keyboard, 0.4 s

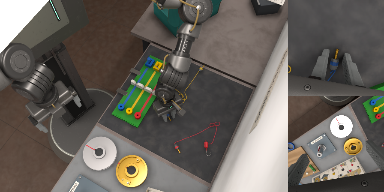R -280 772 321, 0 100 0, 75 0 66, 110. L 54 1148 462, 8 98 -17, -90 0 -43, 27. Base. Camera 1166, -4 90 44, 100 5 0

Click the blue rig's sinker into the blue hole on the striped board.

L> a6 w11 k19 l9
